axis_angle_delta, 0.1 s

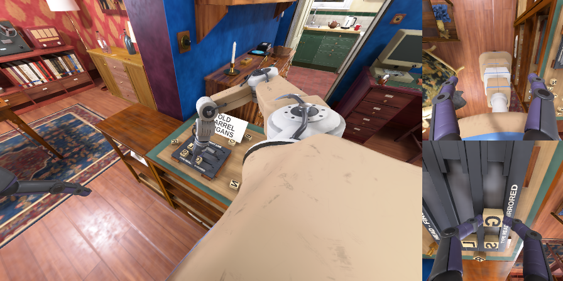R 343 -402 45, 21 0 -98, 0 100 0, 31, tips 0 -23 145, 0 24 146. L 345 30 339, 0 0 -100, 0 -100 0, 126, tips 0 75 146, 0 -74 147. Base. Head -58 45. Camera 62 -72 611, 37 -60 -71, -85 -53 0

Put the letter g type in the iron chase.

right position: 0.0 0.0 -0.3; rotation: 0.10 -0.97 -0.23 0.1; gripper: 1.6; thumb: 0.0 0.6 -0.2; index: 0.0 -1.0 -0.3
base: 0.0 0.0 0.0
